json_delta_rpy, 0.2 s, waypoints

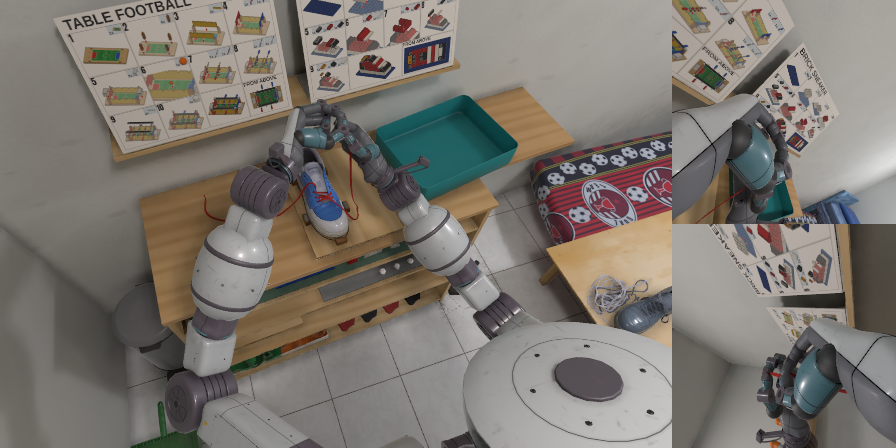R 787 14 1166, -25 57 78, 96 24 13, 0, tips 24 49 133, 28 64 135, 9 56 79. L 790 5 1200, 0 -100 -8, -100 0 0, 0, tips 25 -50 133, 29 -65 135, 9 -56 79. Base. Camera 176 271 1826, 51 -20 -84, -37 -93 0

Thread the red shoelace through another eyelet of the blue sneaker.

{"right": {"position": {"x": -0.6, "y": -4.5, "z": 3.7}, "rotation": {"roll": -10.6, "pitch": -1.5, "yaw": -0.4}, "thumb": {"thumb_x": 0.9, "thumb_y": 9.3, "thumb_z": -4.8}, "index": {"index_x": 2.0, "index_y": -10.0, "index_z": -6.0}, "middle": {"middle_x": 0.0, "middle_y": 0.0, "middle_z": -0.1}}, "left": {"position": {"x": -1.1, "y": -0.9, "z": 2.3}, "rotation": {"roll": 2.1, "pitch": 2.9, "yaw": 0.1}, "thumb": {"thumb_x": 1.0, "thumb_y": -10.0, "thumb_z": -6.0}, "index": {"index_x": 1.0, "index_y": 10.0, "index_z": -6.0}, "middle": {"middle_x": 0.0, "middle_y": 0.8, "middle_z": 0.6}}, "base": {"forward": 0.0, "left": -0.1, "turn_left": 0.0}}
